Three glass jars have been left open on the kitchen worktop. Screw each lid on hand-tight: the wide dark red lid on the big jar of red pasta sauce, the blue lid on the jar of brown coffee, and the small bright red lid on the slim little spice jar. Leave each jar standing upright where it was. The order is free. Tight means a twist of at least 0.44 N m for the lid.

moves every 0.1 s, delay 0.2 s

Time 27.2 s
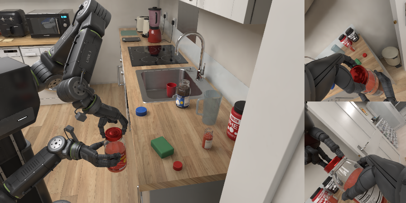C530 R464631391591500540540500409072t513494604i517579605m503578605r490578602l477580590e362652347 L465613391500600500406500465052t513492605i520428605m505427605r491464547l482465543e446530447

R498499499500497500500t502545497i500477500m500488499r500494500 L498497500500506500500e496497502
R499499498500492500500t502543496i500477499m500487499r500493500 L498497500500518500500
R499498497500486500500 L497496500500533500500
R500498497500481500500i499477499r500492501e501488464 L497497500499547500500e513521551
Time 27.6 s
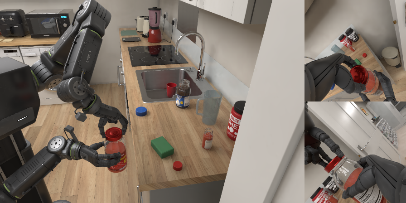C530 R464631392591500542542500409069t513497605i518579606m503579605r489579602l477576591e362651345 L465613391500600500405500468052t513492605i520428605m505427605r491464547l482465543e445529448

R500498497500478500500 L497497500499555500500e522542566
R500498497500476500500 L497497500499559500500e527564575
R501498497500475500500 L497497501499560499500e524578573
R501497497500475500500t501542496r501494500 L498497502499560499500t501459487m501522494e514578564
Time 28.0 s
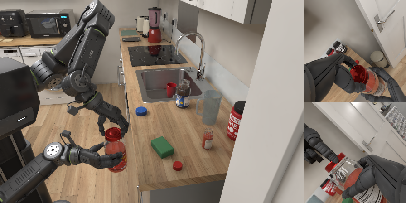C530 R464630391582500558558500418069t513497605i517579605m503579605r489579602l477576591e362648336 L464613391499600500401499513052t514492605i520428605m504427605r491464547l482465543e449534461

R501497497500475500500 L498497502499560499500
R500497497500475500500e512466464 L499497502499560500500
R500497497501475500500e515463467 L498497501498560500500
R501497497500475500500 L499497500498559500500
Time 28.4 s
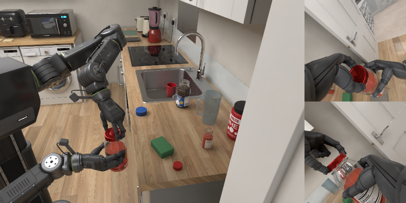C530 R464630391562500579579500438069t512497605i517579605m503579605r489579602l477576591e363641324 L464613392499600501433499574052t513492605i520428606m505427605r491464547l482465543e455559483

R501497497500475501500 L499498500498559500500
R501497498500475500500 L499498501498560500500
R501497498500477500500e510492501 L499497500498558501500
R501497499500479500500 L498498499499552501500
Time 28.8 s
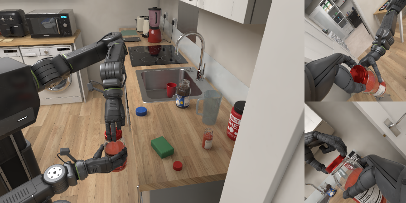C530 R464630391533500594594500467069t511497605i517579605m503579605r489579602l477576591e368629314 L464613392500600501505499600052t513492605i520428606m505427605r491464547l482465543e456567487

R500498499499483501500r501492501l500498501 L497498499499541501500t494458487
L496498500499526500500t489458487m502519495
Lt485458487
R498498500500497500500t505542496r500493500 Lt484458486m503518495
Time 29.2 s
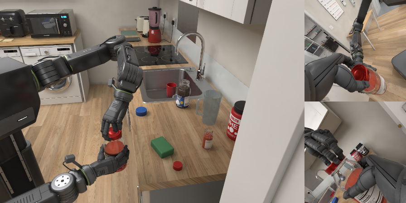C530 R465629391512500599599500488068t511498605i517578605m503578605r490579602l477576591e370628316 L465613392499600500557500582050t525492604i517428605m503430605r491464547l482465543e460568480

Lt483458486i501522497
R499498500
L497498500501503500500t483458486i502522497
L497498500501509500500
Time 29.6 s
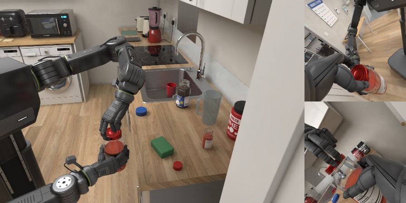C530 R464629391511500599599500489068t512498605i517578605m503578605r490578602l477576591e370628316 L464613392500600499561501579051t523492604i517428605m503430605r491464547l482465543e460568480

L497498500500515500500
L497498500500515500500
hold
Lt486459486i500518497m503521494
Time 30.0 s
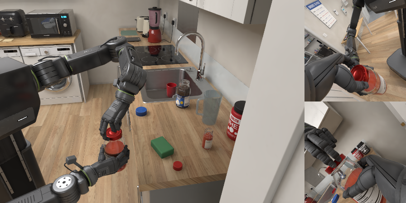C530 R465629391511500599599500489067t512498605i517578605m503578605r490578602l477576592e370628315 L464613392499600500567501574051t522492604i518428606m503429605r491464547l482465543e461568478

Rt499539496i501476499m502487499r501493500l500499500
Li499515498m502522494
hold
Rt497539496i502475499l500501500 L498501499t496478496i499506499m500513498
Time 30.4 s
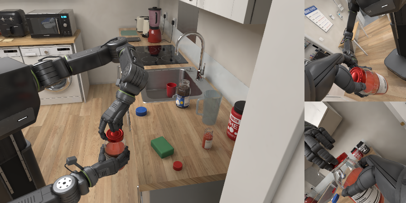C530 R465630390511500599599501489067t516499605i516579605m502579605r489578602l477574592e370628315 L464613392499600500570501571049t515491604i521432605m505427605r491464547l482465543e461568477

Lt508503501i500496500m497502500
Rt494538496 Lt508506501i500494500m497500500
Rt494539496l500498500 Lt506506500i500494500m498500500
Lt501504500i500496500m498499500
